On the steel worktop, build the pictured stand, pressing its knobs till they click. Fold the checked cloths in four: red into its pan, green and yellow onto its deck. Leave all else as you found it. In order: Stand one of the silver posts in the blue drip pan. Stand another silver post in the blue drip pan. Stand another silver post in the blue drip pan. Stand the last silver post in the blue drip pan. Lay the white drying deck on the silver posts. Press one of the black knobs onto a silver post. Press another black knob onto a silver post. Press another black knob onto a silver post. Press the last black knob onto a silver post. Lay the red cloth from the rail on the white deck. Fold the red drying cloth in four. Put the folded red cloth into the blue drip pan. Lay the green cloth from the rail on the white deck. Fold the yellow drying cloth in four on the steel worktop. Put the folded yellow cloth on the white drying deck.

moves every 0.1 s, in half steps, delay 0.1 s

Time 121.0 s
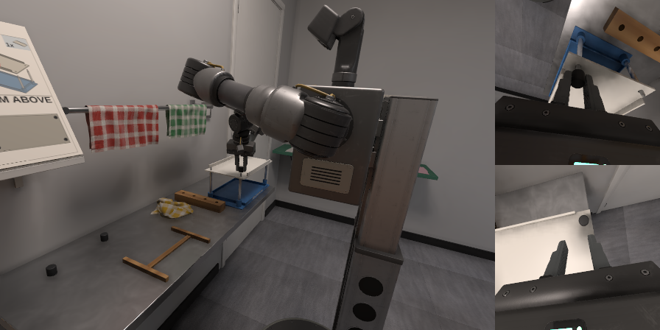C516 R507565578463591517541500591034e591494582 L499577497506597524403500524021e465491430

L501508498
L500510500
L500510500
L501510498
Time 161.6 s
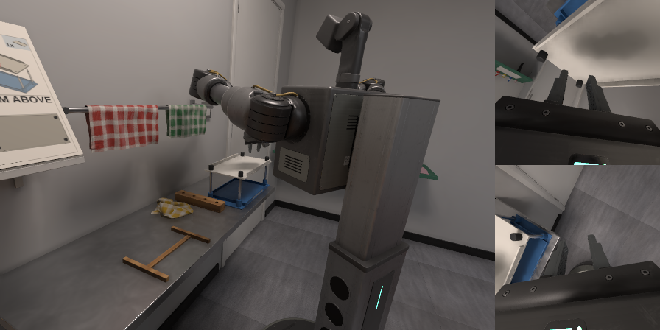C516 R580562571478589539596513526034e652483557 L512566546498579562404517476032e461493480

R440492454499524511500e397442497 L440484445497464488500e471468468
R438492453499524511500e396454494 L440484445497466488500e474450466
R438492453498524513500e397466493 L440484445498466486500e474450461
R439492455497524512500e398468486 L441484447498466486500e476450457
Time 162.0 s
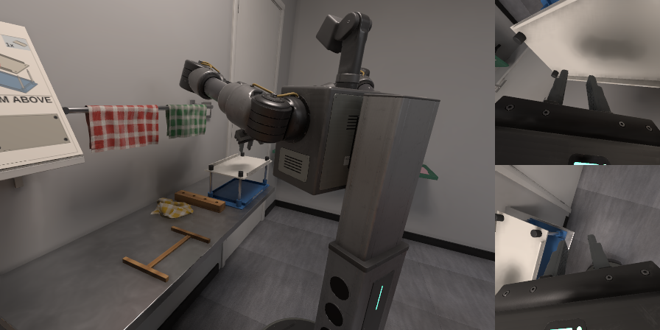C516 R568561562478588543597520510034e633473558 L501562535491580559415525454032e455487474

R443494457497522510500e399466478 L443486448497466488500e479452457
R446494461497522510500e404456465 L447486453499470488500e480460459
R457496468498518508500e424462468 L459488460500476491500
R473496478499512506500e451476477 L471492473499484493500
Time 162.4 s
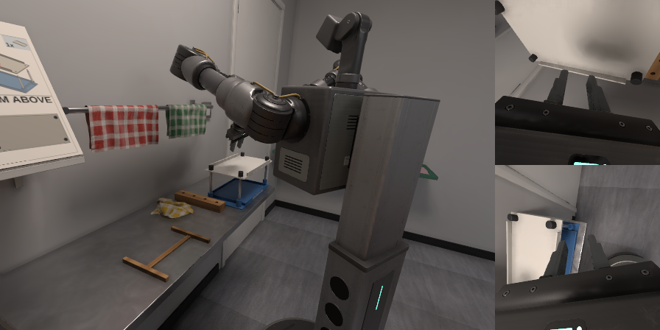C516 R556560554478587545596527494034e612465553 L490560525486581557429532437032e450478465

R487498489e477492489 L486496487
L496500498498496499500
hold
L502500501
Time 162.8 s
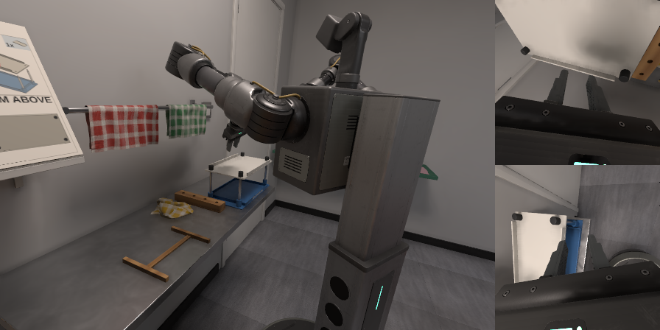C516 R554559552478587545595529491034e606462550 L487559522485582555434533433032e448477462

hold
R499500497
L500498500
R500492500e497492501 L502492501e500492500
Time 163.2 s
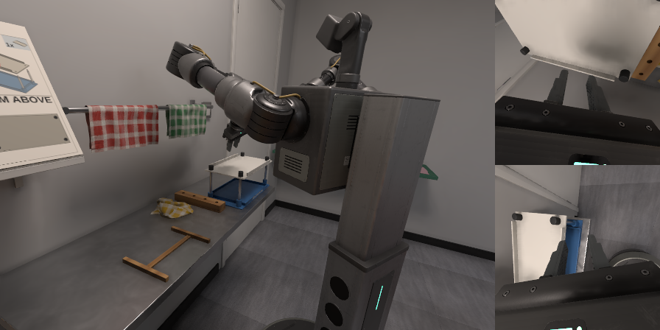C516 R554559551478587545595529491034e606462550 L487559522484582555434533433032e448476462

R500478500e500480500 L502478501e500480500
R500462500e500464500 L500462500e500464500
R501450498e503452499 L501450498e501452498
R501442498e504444497 L501442498e502444496
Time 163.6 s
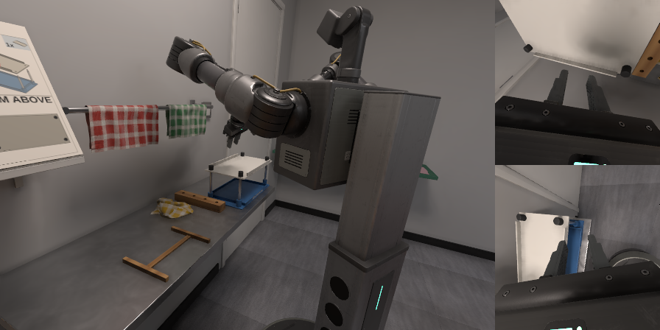C516 R554554552478587545595529491034e606459550 L487554523484582555434533433032e448473462

R501444498e504448497 L501446498e501448498
R500452500e503452499 L500450500e501452498
R499456502e500456500 L500454500e500456500
R499458502e499458502 L500458500e500458500
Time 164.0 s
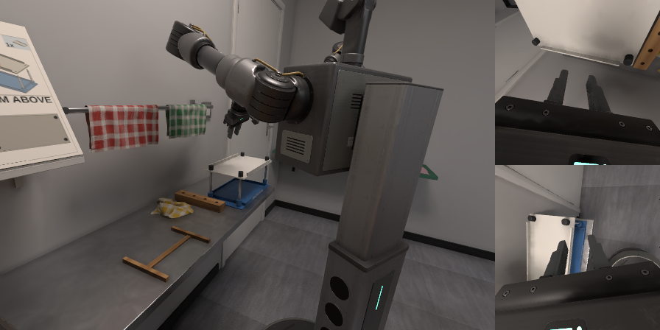C516 R554544551478587545595529491034e607448550 L487543522484582555434533433032e448462461

R500456500e499456502 L500456500e500456500
R501454498e500454500 L500456500e500454500
R503456499e498456499 L500456500e500456500
R500458500e497458501 L500458500e499458502
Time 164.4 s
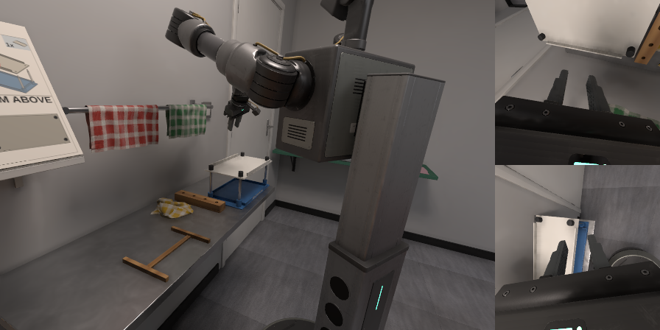C516 R554535551478587545595529491034e607439550 L487534522484582555434533433032e448453461

R500468500e491464505 L500468500e499464506
R500482500 L500482500
hold
L500500500
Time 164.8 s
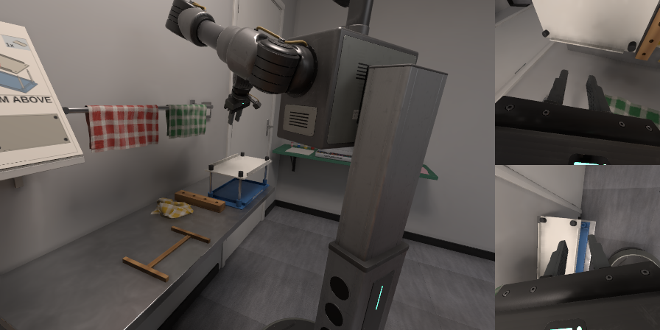C516 R554530551478587545595529491034e606432551 L487529522484582555434533433032e448446462

hold
hold
hold
B500500501
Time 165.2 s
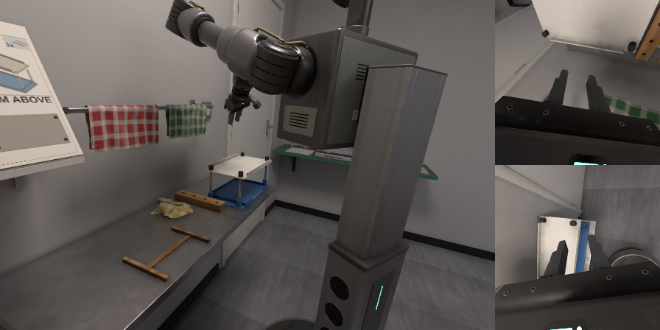C516 R554530551478587545595529491034e606433550 L487529522484582555434533433032e448446462

B500500507
B500500518
B500500531
R495498497 L495500496 B500500542
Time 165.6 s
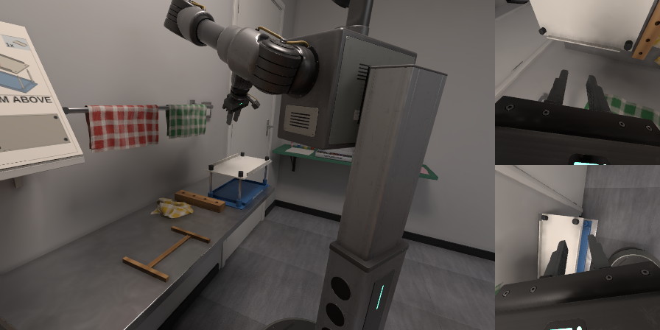C516 R550530551477587544596529494034e603433551 L485529520482582554436533430032e447446459

B500500552
B500500562
B500500569
L499498497 B500500575
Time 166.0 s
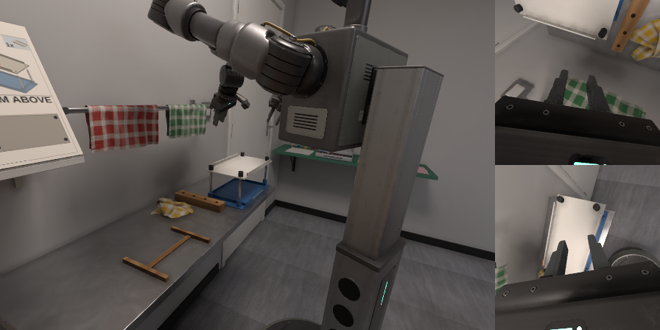C516 R530529545470587540595529509034e585432553 L470529503474582551448533421032e443447440

R499500497 B500500578
B500500582
R499498497 B500500582
B500500582
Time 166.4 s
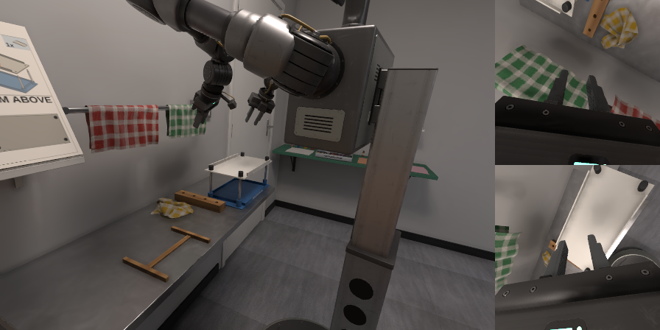C516 R503530530462587532591529530034e555433551 L454529477463582544467533412032e443446409

B500500578
B500500573
B500500567
B500500558
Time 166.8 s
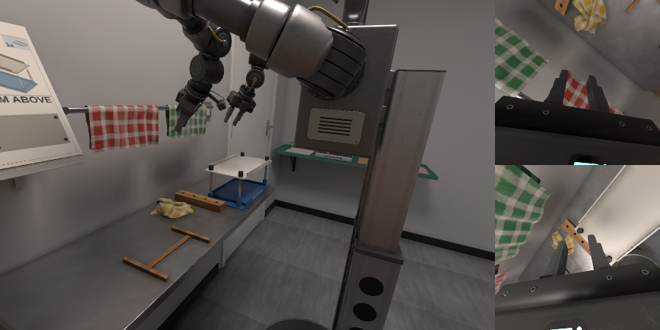C516 R481529511456587523582529550034e527432543 L445529448455582535487533406032e449446379

L501500503 B500500550
R501500503 L501500503 B500500539
B500500527
R503500504 B500500515
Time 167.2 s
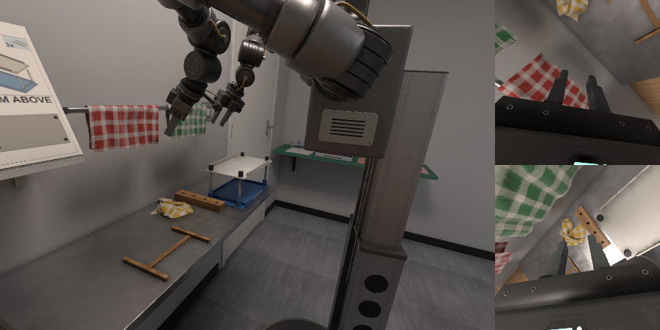C516 R470529497453587517575529560034e510432534 L443529430450582529500533406032e457447360

R505500504 L502500505
hold
R501500503
hold
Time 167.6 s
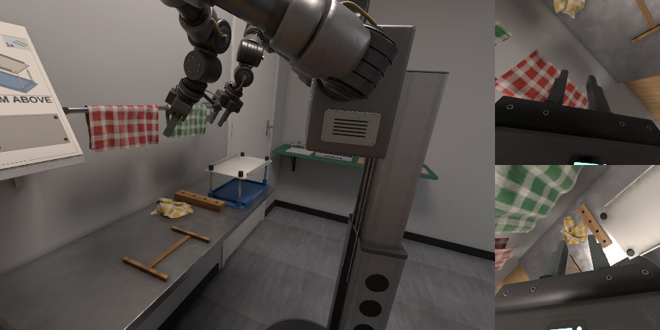C516 R470529496453587516574529561034e507432532 L443529428450582528501533406032e459447358

hold
hold
R494498495498502504500 L495498497504496500500
R486494489494506508500 L487494496510494503500
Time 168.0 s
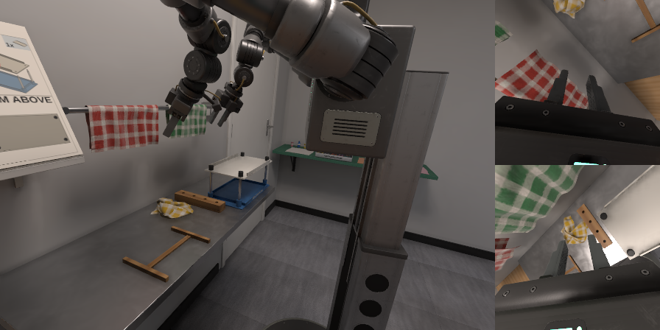C516 R469529496453586516574529561034e507433532 L443529428450582528501533406032e459447358

R472490475488510516500 L474488490519488502500
R461484466483516521500 L464484483525482503503
R453482460481518526500 L457482479530478503500
R450480456480518528500 L454482480531478504500
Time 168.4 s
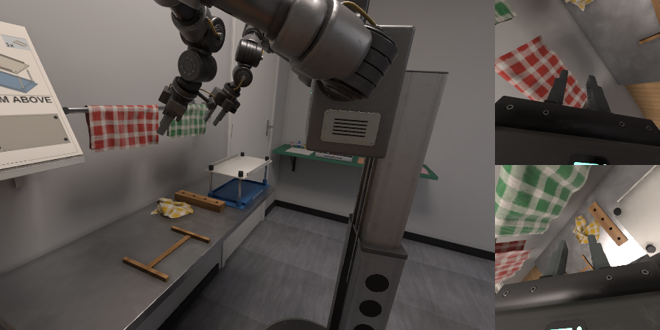C516 R463527491444582513574542552034e505433530 L438527426446577533510545411032e458449351

R449482458479518530500 L453480482531478504500
R449480458479520530500 L453480482531478506500
R450480461480520528500 L453478482531476506500
R451478459480520528503e478496436 L454480480533476505500
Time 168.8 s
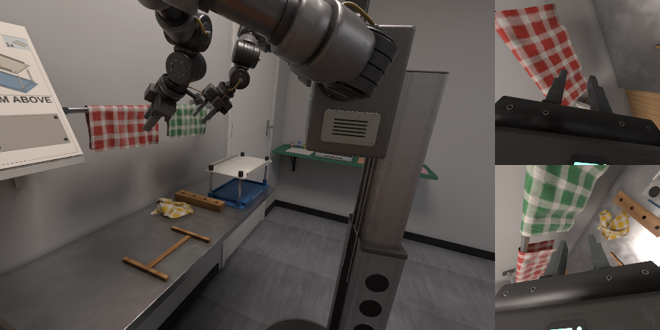C516 R453523483431571511570563535034e501434522 L428523422438568540521563425035e459455339

R451480459480518528500e484490423 L454480480533476505500
R451480459479518530500e487484412 L455480478533478505503
R450478461479520530500e487492412 L455478478531478506500
R452478461480520528500e485502415 L453478477531478506500
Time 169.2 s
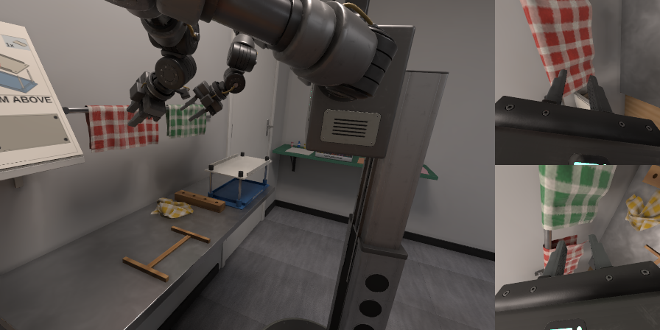C516 R443520475419558511559579516037e497432508 L419519418429557543529578445036e460461330

R452478461480520528500e489504408 L452480479533476505500
R453480464480518528500e495502400 L452480479533476505500
R454478462482518529500e495508404 L457480479531478506500
R459480465483516527500e494518420 L459480478529480505500
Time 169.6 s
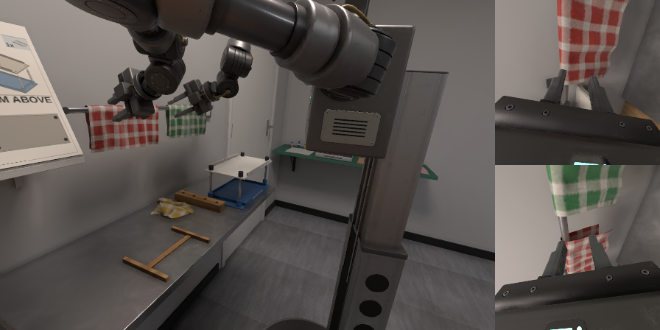C516 R434516467412544516544590498037e495432490 L410515414421545542534589468038e462468322

R468484474485514522500 L470486483522484504500
R479490483489510514500 L478490490514490502500
R490494493 L490494497
L497496501502498501500
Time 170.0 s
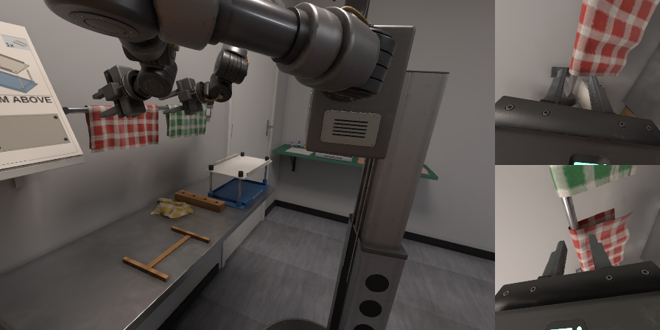C516 R428513462408534520531594486037e494436478 L404512411416538539534593484038e463472319

hold
hold
hold
R499500502 L499500502498500495500
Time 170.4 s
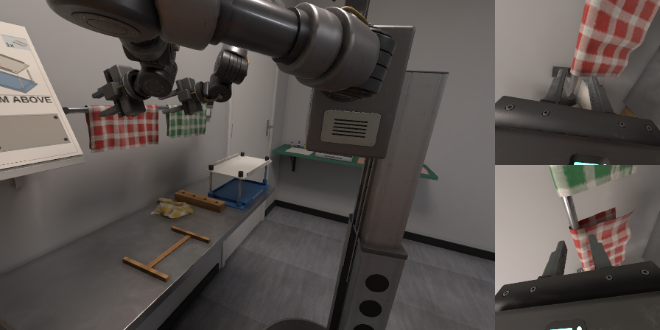C516 R428512462408534520531594486037e494436477 L404512411416538539534593484038e463473319

R496502503 L496500505496500489500
R496502503501500503500 L494496508492500480500
R496502505 L492496507487500472500e493440539
R496502503 L490492506483500465500e492436545
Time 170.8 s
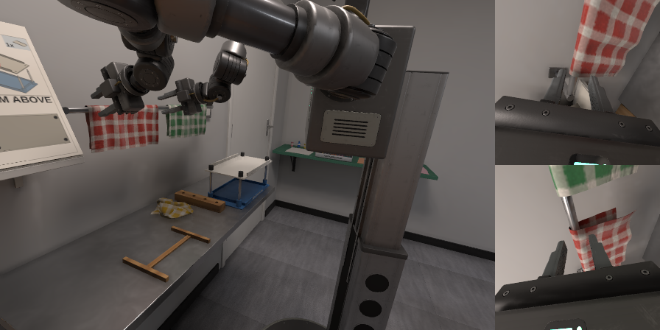C516 R427513462408533520530594486037e494436478 L403512412420546538542589481038e462469321

R494502504501500503500 L489494504482500465500e493444548
R493502501 L491494505482500463500
R493502501 L491494505482500463500
R492502503502500501500 L493492505484500464500
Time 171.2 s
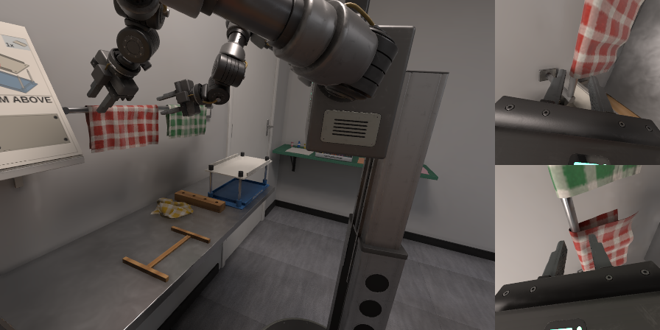C516 R426513463407531520529595487037e493438477 L401511413434569531562573471038e461458331

R492504503501500503500 L493494505484500468500
R489504504 L490502506486500473500
R487504505 L490508506491500482500
R481506507 L488518507495500491500
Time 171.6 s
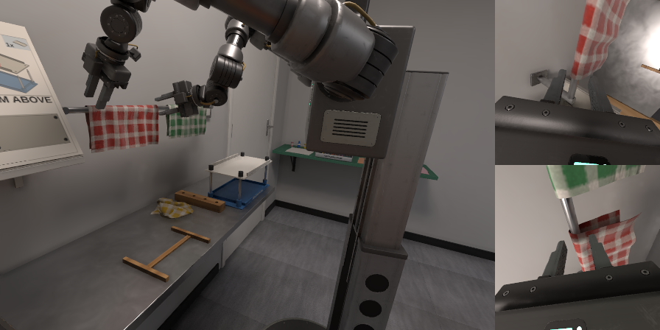C516 R424514463407530520528595487037e492439477 L399510414450583524575555465038e459452341

R478506505 L487522505
R477506502 L486524506
R479506503e490516520 L487522505
R485506504e489518523 L491518505
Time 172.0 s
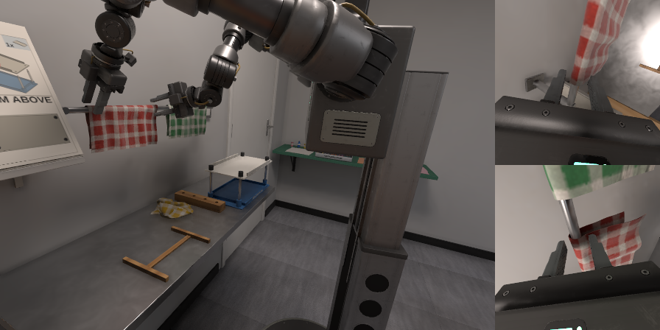C516 R420515464407530520528595487037e491441480 L397515415452585523577553464038e458454345

R491504505e490518522 L494510504
Re494510513 L498504504
R500500500
hold
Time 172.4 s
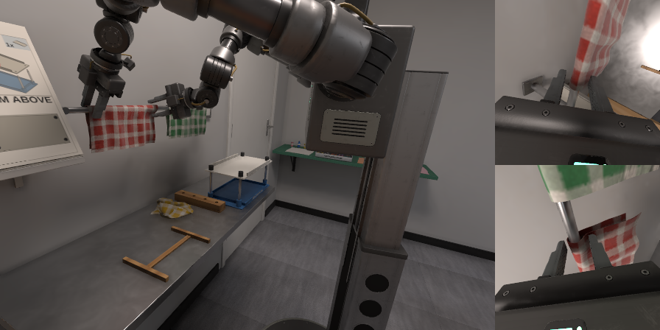C516 R418516465407530520528595487037e489444484 L395517416452585523577553464038e457455346

hold
hold
hold
hold
hold
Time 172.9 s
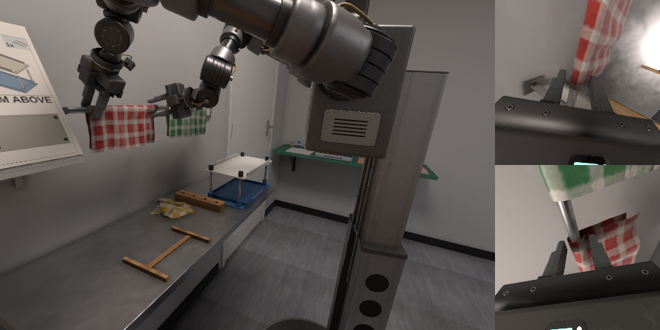C516 R418516465407530520528595487037e489444484 L396517416452585523577553464038e457455346

hold
hold
R500500500500500500497 L500500500500500500497
L500500500500500500496
hold
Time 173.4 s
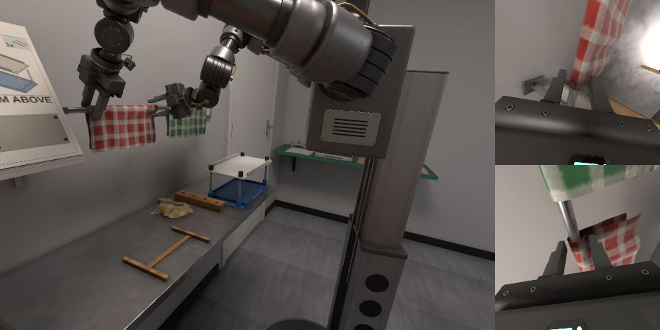C516 R418516465407530520528595487037e489444484 L396517416452585523577553464038e457455346

R500500500500500500497 L500500500500500500497
hold
R500500500500500500497 L500500500500500500497
hold
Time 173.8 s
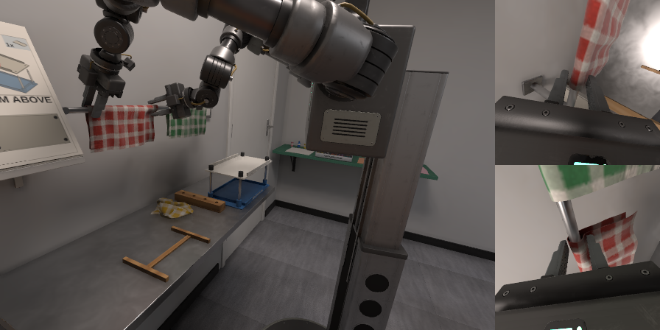C516 R418516465407530520528595487031e489444484 L395517416452585523577553464031e457455346

R502500501500500500497 L502500501500500500497
hold
R502498501500500500497 L500498500500500500497
R500498500 L500498500
